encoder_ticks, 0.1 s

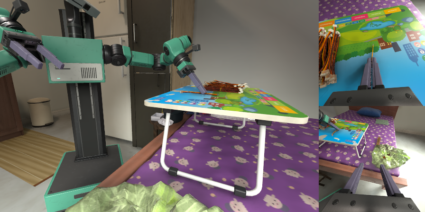R joints 46 42 -24 118 -107 76 -1, 458 -19 850, 50 65 -57, 79 -61 0, 50. L joints -47 77 61 105 -121 74 41, 455 494 754, 52 38 -77, 60 -80 0, 2. Torso joints 493. Camera 962 119 835, -91 33 -23, 34 94 0
2573,2524,1775,3393,834,2914,2035,50,1513,2924,2743,3242,671,2888,2509,2,493

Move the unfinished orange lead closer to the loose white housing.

2572,2525,1776,3393,834,2913,2034,50,1525,2940,2752,3245,675,2919,2526,0,493
